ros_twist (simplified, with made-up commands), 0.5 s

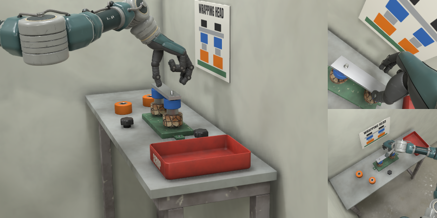R 542 -407 138, 2 -1 -100, 95 -30 2, 53, tips 15 12 124, 23 81 126, 6 80 125, -10 40 66, -21 39 59. Base. Camera -350 -1557 455, 58 77 -26, 79 -61 -3

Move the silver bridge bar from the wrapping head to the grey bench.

twist: {linear: {x: 0.002, y: 0.039, z: -0.046}, angular: {x: 0.00, y: -0.01, z: -0.08}}
gripper: {position: 0.049}
thumb: {thumb_x: 0.000, thumb_y: 0.004, thumb_z: -0.001}
index: {index_x: 0.000, index_y: -0.001, index_z: -0.001}
middle: {middle_x: 0.000, middle_y: 0.000, middle_z: -0.001}
ring: {ring_x: 0.000, ring_y: -0.001, ring_z: 0.003}
little: {little_x: -0.002, little_y: 0.001, little_z: 0.002}
cmd_vel: {linear: {x: 0.000, y: 0.000}, angular: {z: 0.000}}
